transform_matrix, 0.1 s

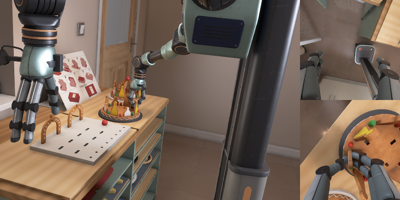R 316 -682 64, 5 3 -100, 81 58 5, 3, tips 0 -10 145, 12 10 146, -12 9 147. L 387 343 343, 0 0 -100, 0 -100 0, 126, tips 0 75 145, 12 -74 147, -12 -74 147. Base. Camera 144 881 573, 6 -96 -29, -99 -9 10
right matrix: -0.580 0.814 0.045 0.316 0.815 0.579 0.029 -0.682 -0.003 0.054 -0.999 0.064; gripper: 0.003; thumb: 0.000 -0.010 0.145; index: 0.012 0.010 0.146; middle: -0.012 0.009 0.147
left matrix: 1.000 0.000 -0.002 0.387 0.000 -1.000 0.000 0.343 -0.002 0.000 -1.000 0.343; gripper: 0.126; thumb: 0.000 0.075 0.145; index: 0.012 -0.074 0.147; middle: -0.012 -0.074 0.147
base: 0.000 0.000 0.000

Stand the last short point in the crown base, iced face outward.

right matrix: -0.580 0.814 0.045 0.316 0.815 0.579 0.028 -0.682 -0.003 0.053 -0.999 0.063; gripper: 0.000; thumb: 0.000 0.001 0.140; index: 0.012 0.001 0.142; middle: -0.012 -0.001 0.143
left matrix: 1.000 0.000 -0.001 0.387 0.000 -1.000 -0.002 0.344 -0.001 0.002 -1.000 0.344
